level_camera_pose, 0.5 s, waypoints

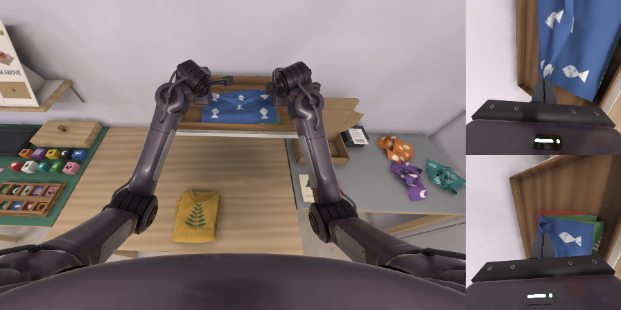R 150 411 558, -1 72 70, 1 70 -72, 2. L -91 411 562, 5 72 70, 0 70 -72, 2. Base. Head 0 55. Camera 1644, 0 82 57, 100 0 0
R537603389499572570501570428002 L477603391505572570500570428002 B500500500 E500500

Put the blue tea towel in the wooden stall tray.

R537605387499574568501568426000 L477605387505574568501568426000
